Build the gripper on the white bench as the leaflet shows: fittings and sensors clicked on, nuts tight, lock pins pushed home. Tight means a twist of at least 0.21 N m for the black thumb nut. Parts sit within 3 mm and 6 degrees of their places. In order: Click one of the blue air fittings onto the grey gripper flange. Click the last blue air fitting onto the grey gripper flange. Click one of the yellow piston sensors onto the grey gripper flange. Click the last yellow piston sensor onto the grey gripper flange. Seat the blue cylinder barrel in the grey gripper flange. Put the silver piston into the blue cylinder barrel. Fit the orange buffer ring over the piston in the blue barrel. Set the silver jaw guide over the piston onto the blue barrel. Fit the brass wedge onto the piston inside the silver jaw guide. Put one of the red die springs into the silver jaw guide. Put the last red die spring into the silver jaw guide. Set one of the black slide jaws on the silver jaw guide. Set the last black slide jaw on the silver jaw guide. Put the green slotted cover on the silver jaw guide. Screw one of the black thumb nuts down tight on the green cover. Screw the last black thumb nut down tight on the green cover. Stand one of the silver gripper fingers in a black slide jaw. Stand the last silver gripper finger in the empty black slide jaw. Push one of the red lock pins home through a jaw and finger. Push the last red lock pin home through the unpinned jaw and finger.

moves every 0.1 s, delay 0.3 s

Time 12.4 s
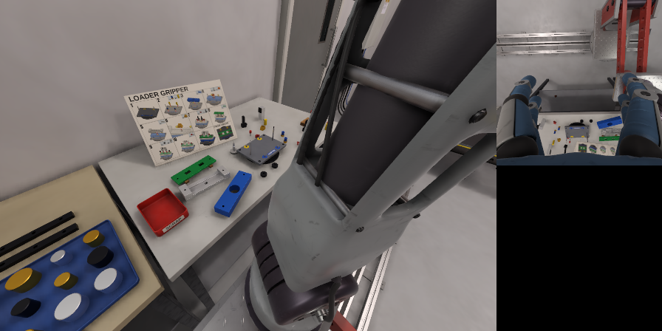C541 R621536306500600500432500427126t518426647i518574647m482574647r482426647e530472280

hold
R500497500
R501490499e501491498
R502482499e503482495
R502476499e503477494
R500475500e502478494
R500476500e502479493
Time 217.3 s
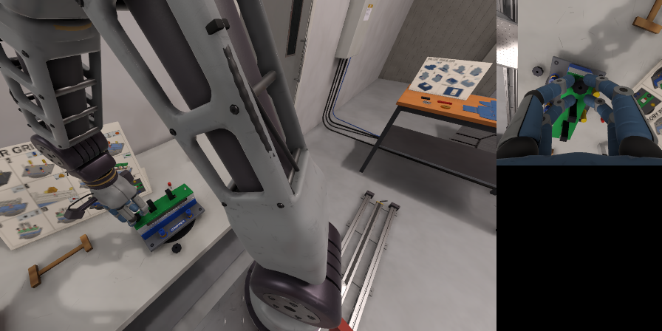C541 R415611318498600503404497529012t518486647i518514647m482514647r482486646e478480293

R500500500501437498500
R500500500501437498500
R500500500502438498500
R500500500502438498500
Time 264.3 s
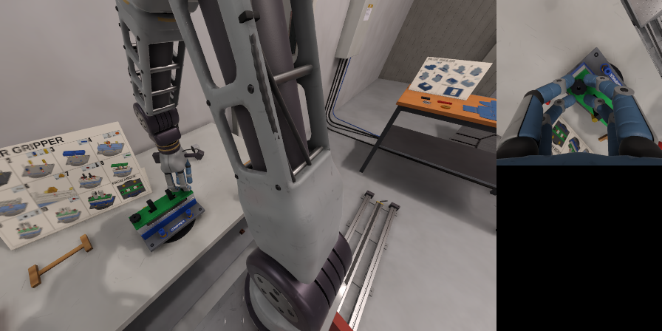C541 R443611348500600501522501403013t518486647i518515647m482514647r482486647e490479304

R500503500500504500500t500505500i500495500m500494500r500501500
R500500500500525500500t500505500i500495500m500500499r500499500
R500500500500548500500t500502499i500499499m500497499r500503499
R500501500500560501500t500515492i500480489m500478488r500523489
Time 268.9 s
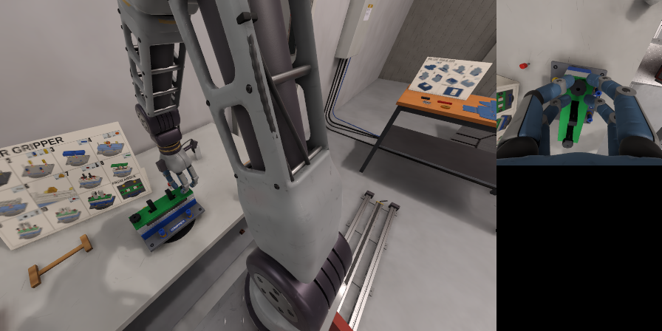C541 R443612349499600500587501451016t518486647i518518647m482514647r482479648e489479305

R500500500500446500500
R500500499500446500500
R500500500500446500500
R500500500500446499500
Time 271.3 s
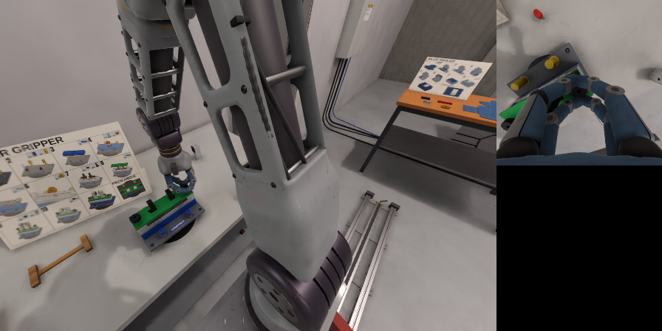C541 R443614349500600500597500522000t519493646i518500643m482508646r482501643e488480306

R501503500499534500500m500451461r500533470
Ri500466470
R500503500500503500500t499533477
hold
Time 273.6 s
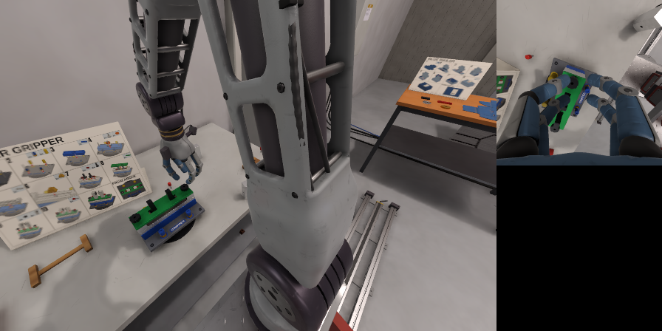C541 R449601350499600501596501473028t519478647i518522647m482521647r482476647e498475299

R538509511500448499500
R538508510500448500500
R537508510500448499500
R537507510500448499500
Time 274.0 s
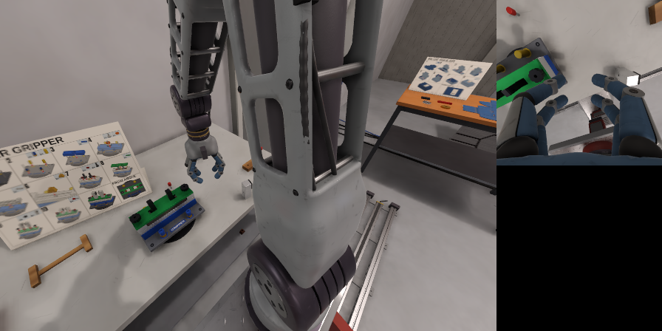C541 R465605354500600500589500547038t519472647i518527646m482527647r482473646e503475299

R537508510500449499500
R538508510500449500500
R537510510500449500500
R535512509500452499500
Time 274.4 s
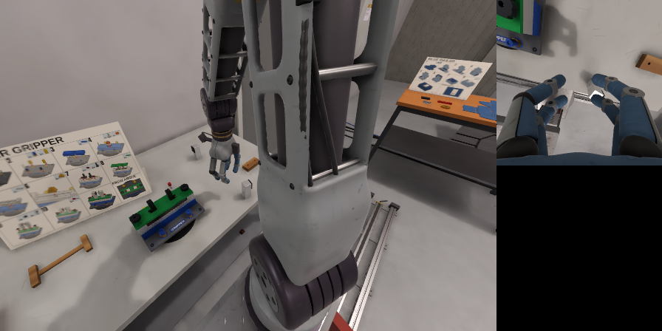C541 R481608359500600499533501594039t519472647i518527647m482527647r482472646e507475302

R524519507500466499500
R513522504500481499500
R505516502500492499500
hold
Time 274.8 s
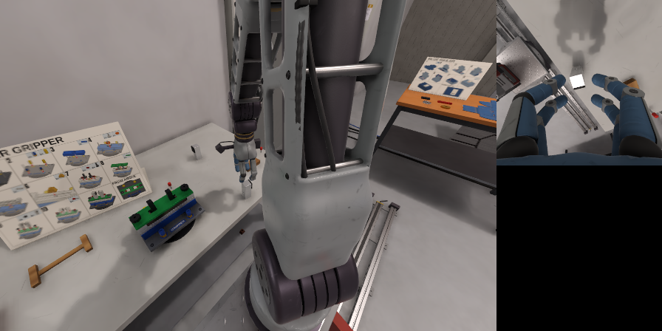C541 R496612363500600499463501593039t519472647i518527647m482527647r482472646e511476306

hold
hold
hold
R501511500
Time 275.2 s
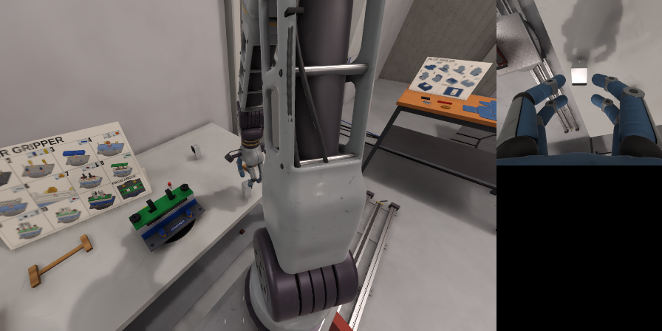C541 R500618364501600499448501585039t519472647i518527647m482527647r482472646e511478312

R501521500500499501500
R501522499
R501514499
R500507500
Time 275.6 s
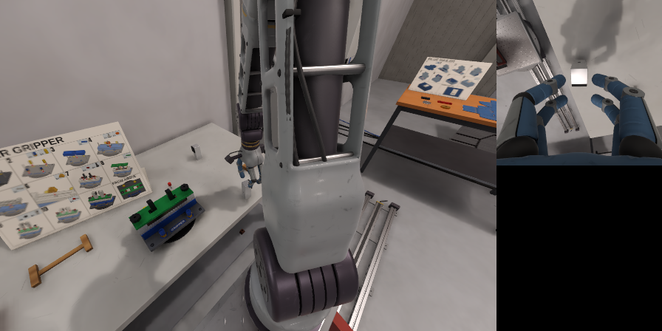C541 R500621364501600499448501585039t519472647i518527647m482527647r482472646e511478313

hold
hold
Rt500502500i500498500m500498500r500501500
Rt500505500i500495500m500495500r500505500
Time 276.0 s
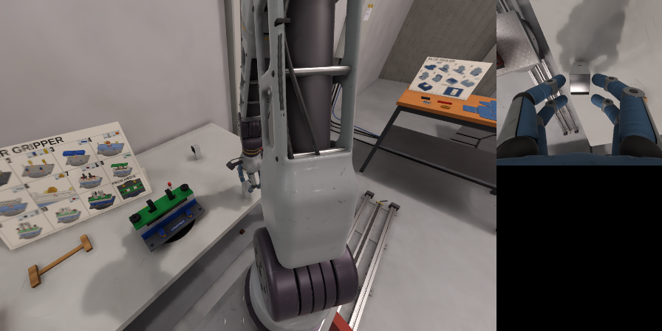C541 R500626364500600499447501585039t519472647i518527647m482527647r482472646e510481320

Rt500508500i500492500m500491500r500508500
Rt500510500i500489500m500489500r500511500
Rt500511500i500489500m500489500r500512500
Rt500503499i500494498m500495498r500505499
Rt500510495i500481492m500486493r500513494
Rt500518490i500470484m500477486r500522487
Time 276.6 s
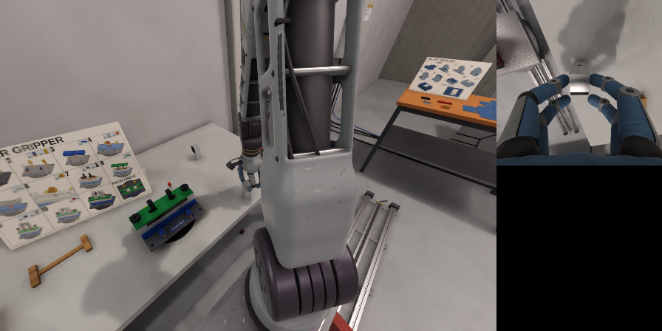C541 R500626364500600499447501585026t519480647i518521647m482520647r482479646e510481320

Rt500522489i500469484m500477487r500523487
Rt500525489i500467484m500482491r500518491
hold
Rt500524490i500468484
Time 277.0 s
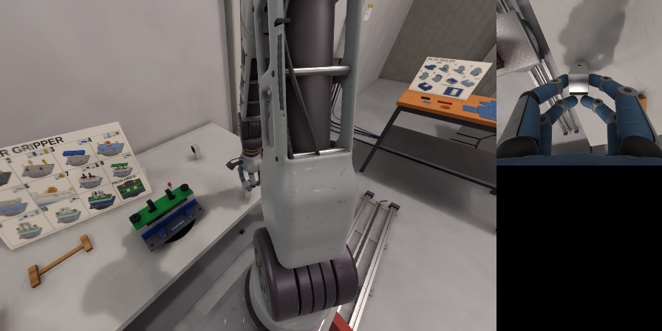C541 R500626364500600499447501585022t519481646i518519646m482506641r482493642e510481320

Ri500467484
R500497500
R497486499
R492473496500499500500
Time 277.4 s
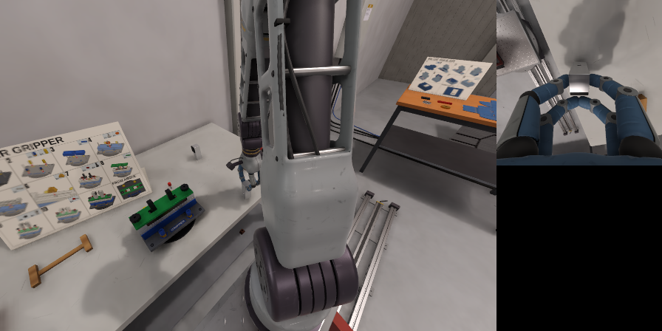C541 R500626364500600499447501585021t519482646i518519646m482504641r482494642e510481320

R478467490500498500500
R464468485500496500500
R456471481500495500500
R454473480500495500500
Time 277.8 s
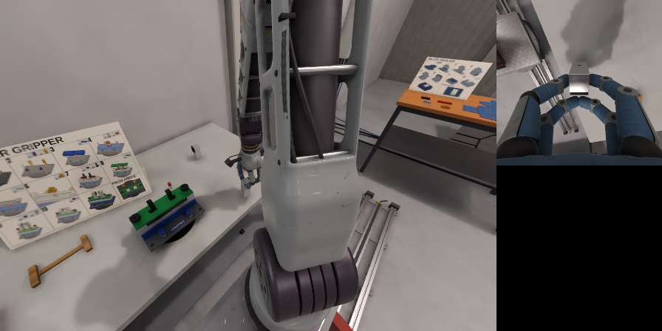C541 R499621363500600499447501585021t519482646i518519646m482504641r482494642e510478314

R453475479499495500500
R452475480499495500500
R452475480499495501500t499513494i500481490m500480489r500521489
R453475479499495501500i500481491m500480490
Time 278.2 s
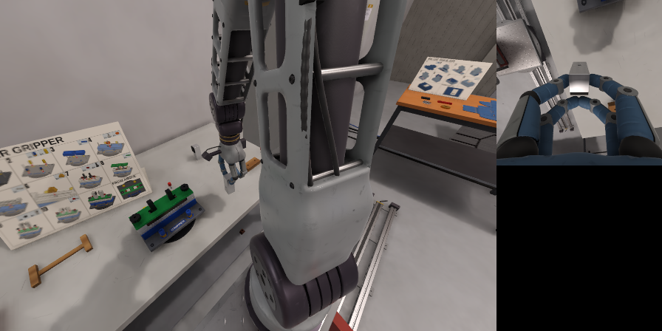C541 R482609356501600500442501581021t519482646i518519646m482504641r482494642e508474300

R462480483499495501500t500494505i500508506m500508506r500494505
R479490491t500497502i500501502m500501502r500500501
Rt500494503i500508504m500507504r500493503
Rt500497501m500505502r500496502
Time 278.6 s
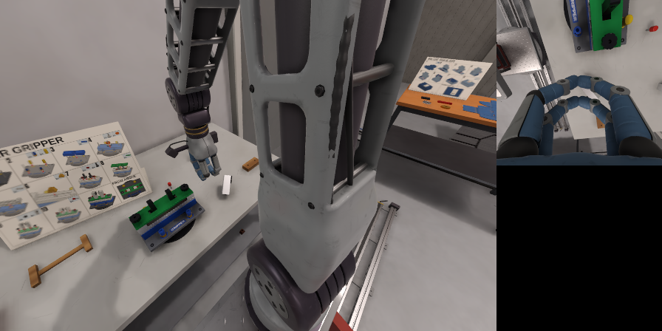C541 R463598347501600499436501577000t518494643i518504641m482504642r482494642e506473292

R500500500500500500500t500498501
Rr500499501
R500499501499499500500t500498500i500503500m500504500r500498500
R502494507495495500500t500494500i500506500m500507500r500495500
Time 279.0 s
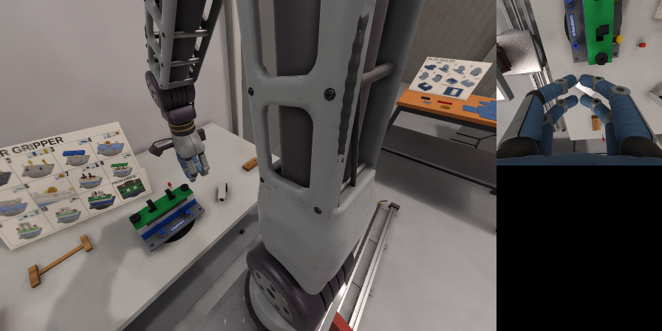C541 R457595345501600499434501575005t518488646i518510646m482509646r482489646e506473291

R505494514489491500500t500491500i500509500m500509500r500491500
R509508524481484501500t500489500i500511500m500511500r500489500
R511524531475479502500t500489500i500512500m500512500r500488500
R512533535472477504500t500492500i500509500r500491500
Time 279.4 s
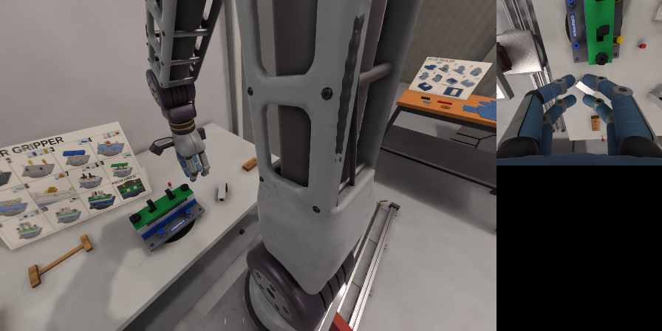C541 R458594346501600496432503573012t518486646i518514646m482514647r482486647e505473292

R513534534472477506500i500506500r500494500
R513535534472478509500
R513534534471479511500
R513535534471481513500
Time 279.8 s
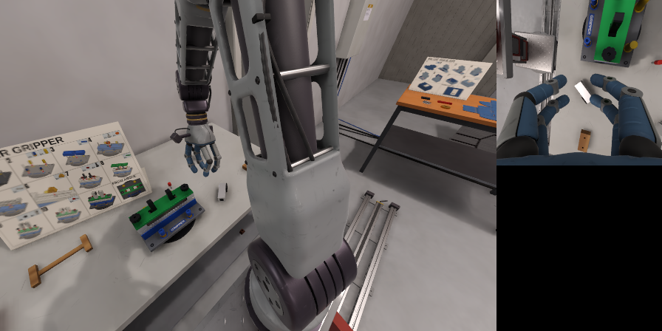C541 R462601357503594465415521548037t518473646i518526646m482526647r482474647e496481316

R512535533471483514500
R511534529471486514500
R509534524472490512500
R506531516474494508500
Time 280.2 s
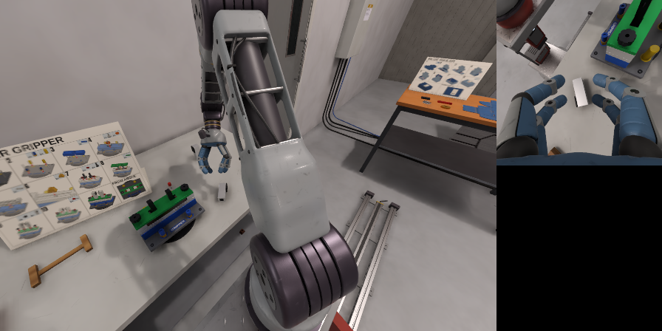C541 R467615370506572431402519511041t518471646i518529647m482529647r482471647e490505349

R503525508479497503500
R501514502488499500500
R500505500
hold
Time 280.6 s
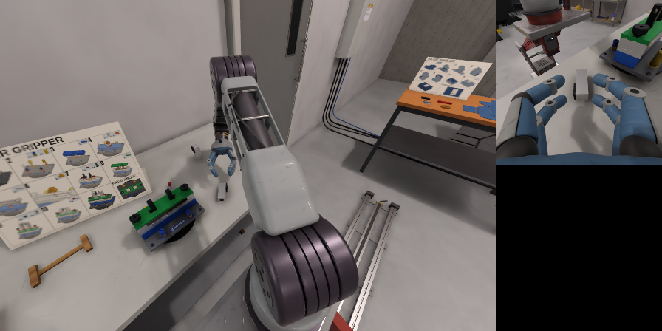C541 R471628380509540409400502492041t518471646i518529647m482529647r482471647e488538371

R499500500500500500500
hold
hold
R500500499
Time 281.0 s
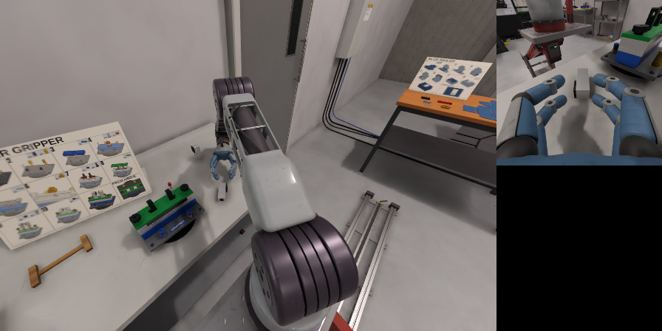C541 R471631380509530405400501491041t518471646i518529647m482529647r482471647e488548374

R498504494500502501500
R496508488501503501500
R498510483
R500508481
R501506484
R500503489
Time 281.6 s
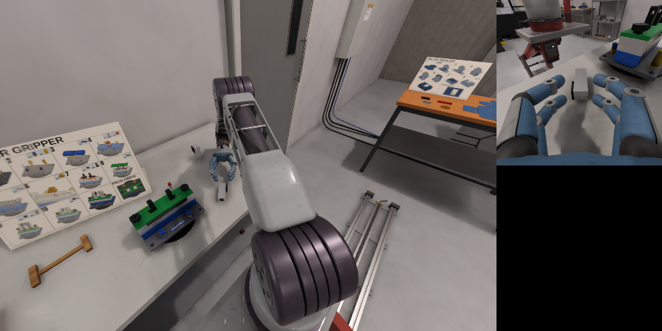C541 R470633378507530405400500493041t518471646i518529647m482529647r482471647e488547374

R500501495
hold
hold
Rt500501500i500498500m500498500r500502500
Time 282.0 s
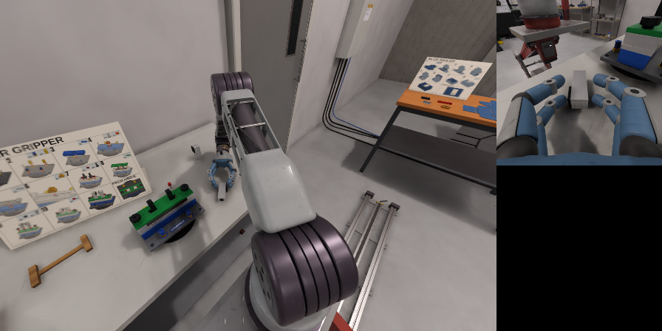C541 R471635371507531405400500493041t518471646i518529647m482529647r482471647e487544372

Rt500505500i500495500m500495500r500505500
Rt500508500i500492500m500491500r500509500
Rt500510500i500490500m500495500r500507500
Rt500505500i500495500m500495500r500499500
Rt500504500i500495500m500500499
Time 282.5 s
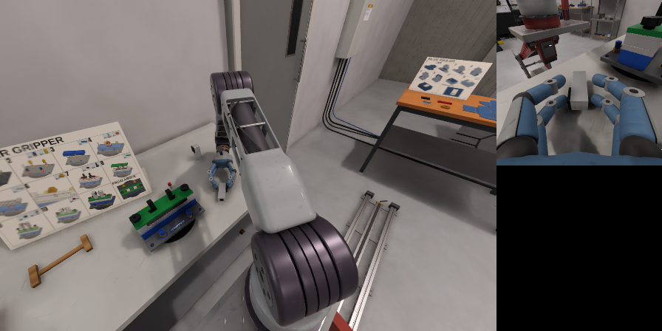C541 R471635371507531405400500493036t518474646i518526647m482526647r482473647e487544372

Rt500501499i500497499m500493498r500507498
Rt500506497i500490496m500487495r500516495
Rt500510496i500484493m500480493r500523493
Rt500510496i500485493m500479492r500522492
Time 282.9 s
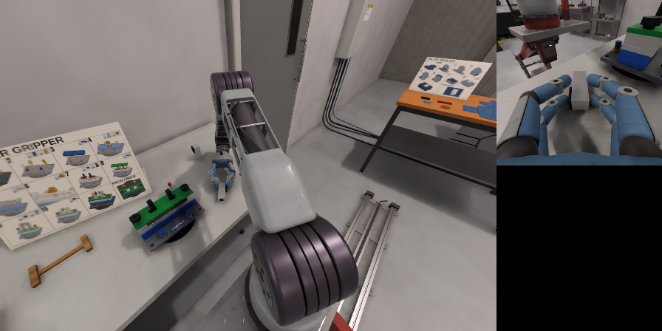C541 R471635371507531405400500493021t518482646i518519647m482522647r482474647e487544372

Ri500491496
Rt500502499i500497499
Rt500499501i500502502m500484495r500517495
Rt500492503i500512505m500494499r500506499
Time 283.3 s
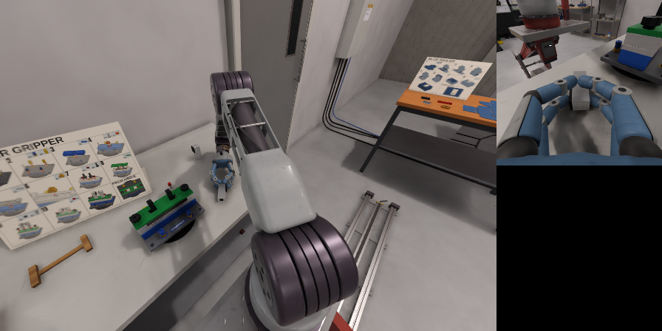C541 R471635371507531405400500493000t518491642i518505640m482521646r482478646e487544372

Rt500491503m500495499r500505499
Rt500497500i500504501m500488496r500513496
Rt500507497i500491496m500480493r500520493
R500499499501500500500t500509497i500487495m500479492r500522492
R500493499506500500500i500490496
R500485499513500500500i500496498
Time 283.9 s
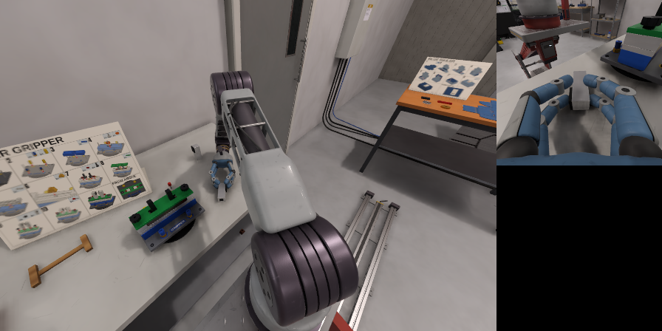C541 R471635371507531405400500493014t518484645i518514645m482522647r482477647e487544372

R500479498520500499500t500499501i500502501m500484495r500517495
R499478497524500497500t500492503i500512504m500494498r500506498
R498479494526502494500t500491503m500495499r500505499
R497481492526504493500t500497501i500504502m500489497r500512497
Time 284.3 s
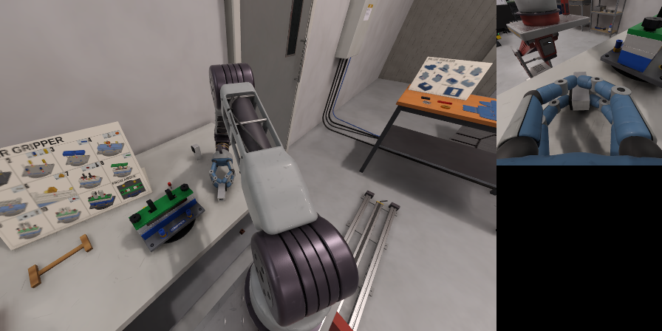C541 R471633370506539408400501493000t518491642i518504641m482521646r482478647e487536370

R498484490526505493500t500506498i500492497m500482494r500519494
R498487490527506493500t500509496i500488495m500479492r500521492
R497490490527507494500r500521492
R497492490527507495500i500496498
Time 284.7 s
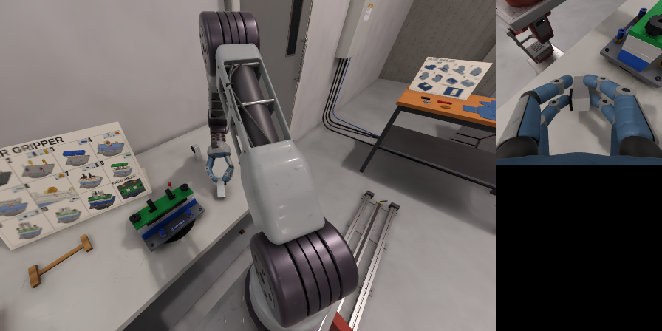C541 R470625369508569428400510498014t518484645i518514644m482522647r482477647e488512355

R497495489526507495500t500501500i500499500m500480493r500520493
R497496489526508496500t500494503i500507504m500489497r500510497
R497497490527508497500t500491504i500512505m500495499r500505499
R498498489527508498500t500496501i500505502m500488496r500512496
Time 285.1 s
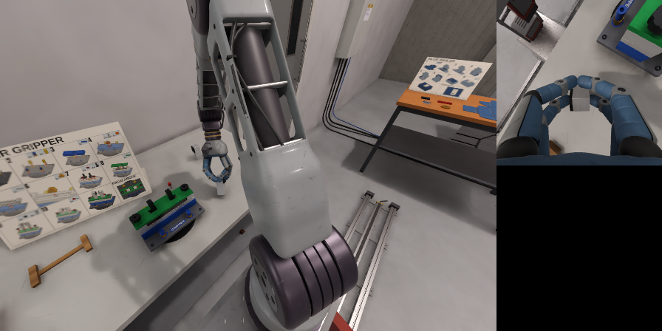C541 R469622365510590458402516512000t518491642i518505641m482522646r482478647e490494336

R498500490525508498500t500505498i500494497m500481493r500519493
R498501491524508499500t500508496i500489495m500479492r500521492
R498503492521506500500m500479492
R498507493517505501500i500496498
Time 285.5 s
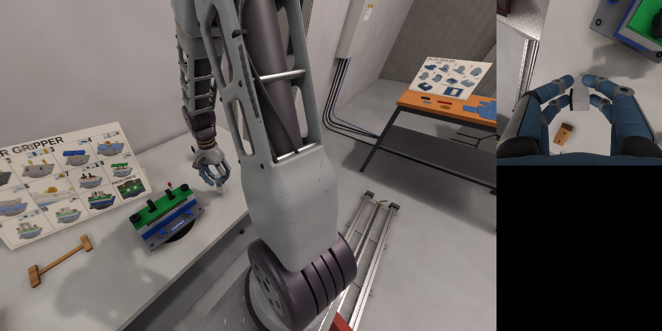C541 R468621362511599494405513529013t518484645i518513645m482522647r482478647e492483318

R498509495513504501500t500501500i500499500m500480493r500519493
R498506497t500494503i500509503m500491497r500509497
R499501499503501500500t500491504i500512505m500495499r500505499
Rt500495502i500507503m500490497r500510497
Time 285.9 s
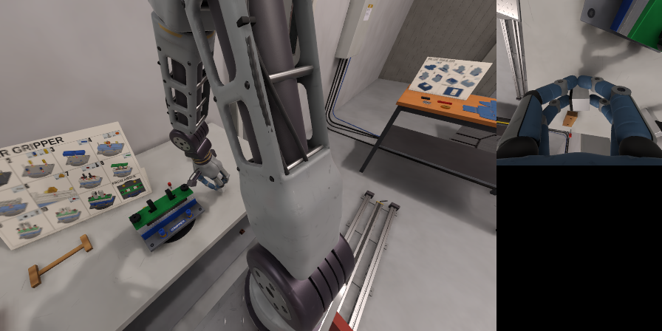C541 R468623359512597522408502540000t518491642i518505641m482522646r482478647e491480309

Rt500504498i500495498m500482494r500518494
Rt500509496i500488494m500478492r500522492
Ri500489495m500479492r500521492
Rt500503499i500495498
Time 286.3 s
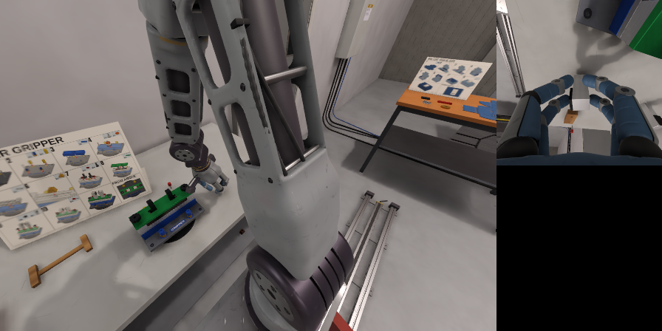C541 R467624359512595528409499542013t518484645i518514645m482522647r482477647e489480309

Ri500499500m500481493r500520493
Rt500494503i500509504m500491497r500509497
R500502500t500491503i500512504m500495498r500505498
R501504500500501500500t500496501i500505502m500488496r500512496
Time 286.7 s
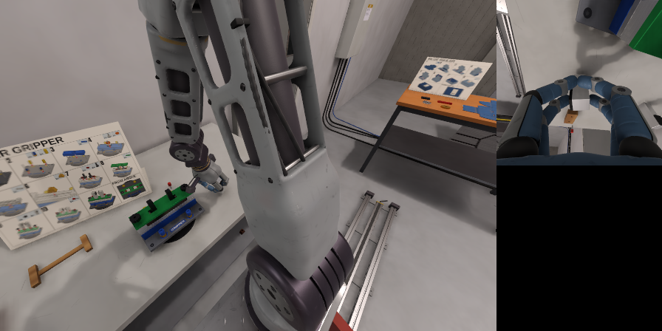C541 R467624359512595528409499542000t518491642i518505641m482522647r482478647e489480309

R501506499t500505498i500494497m500481493r500519493
R501506499500501500500t500508496i500489495m500479492r500521492
R500504499t500506497
Rt500503499i500496498
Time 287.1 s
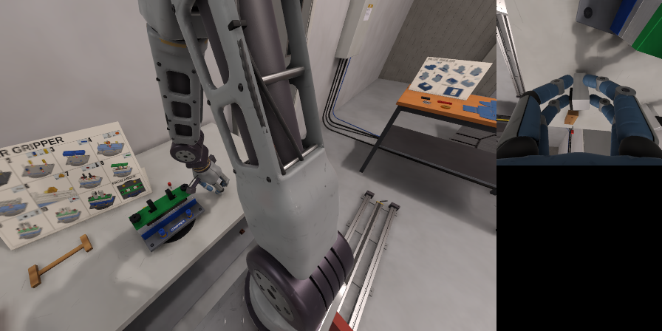C541 R467626359512595528410499543012t518485645i518513644m482522646r482478647e488481310

Rt500501500
Rt500494503i500508504m500489497r500511497
R500500500t500491504i500512505m500495499r500505499
Rt500494502i500508503m500491497r500509497
